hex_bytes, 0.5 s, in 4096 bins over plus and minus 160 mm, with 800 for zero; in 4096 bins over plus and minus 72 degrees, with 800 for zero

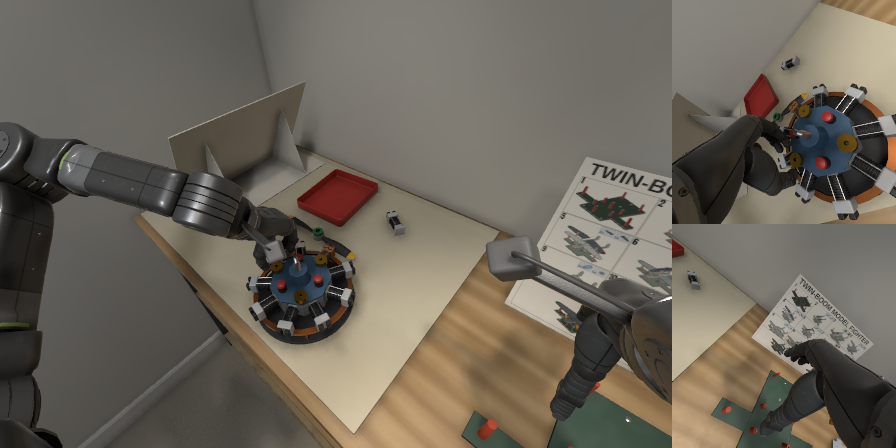R 221 324 131, 0 100 0, 67 0 74, 96, tips 15 -12 123, 21 106 124, 4 106 125, -13 107 122, -28 104 102. L -153 437 385, -23 97 4, -59 -10 -80, 33, tips 15 -23 124, 23 -71 125, 6 -71 125, -10 -40 66, -21 -39 60. Base. Camera 1398, -5 68 73, 100 8 0

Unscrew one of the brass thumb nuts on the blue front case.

80080080080080080000080080080080080080080080080080080080080080080082B7EE905800800800ADF7FF7DF80080082080080081C801800800800800800800800800800
